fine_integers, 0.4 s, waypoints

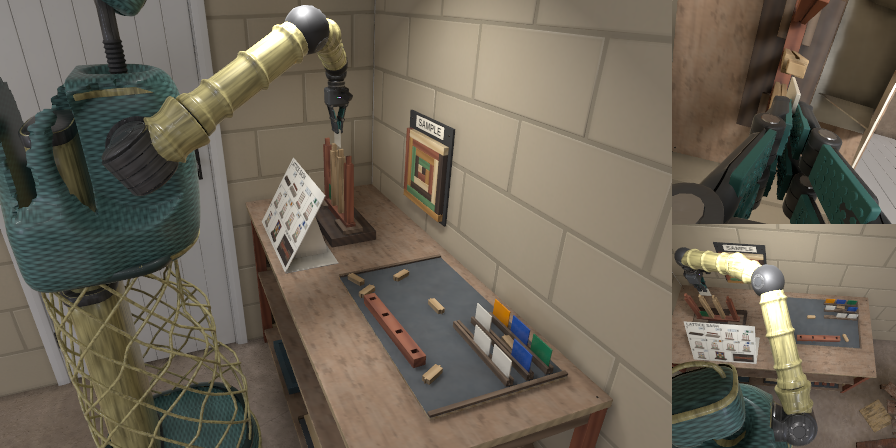R 740 307 1202, 0 0 -100, -100 4 0, 2. Base. Camera 125 -1334 1670, 31 84 -44, 94 -35 -2
74021,30678,120188,-21793,22580,0,238,0,0,0

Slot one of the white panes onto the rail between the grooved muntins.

73963,30730,110236,-21792,22576,6,1,-2,3,-2
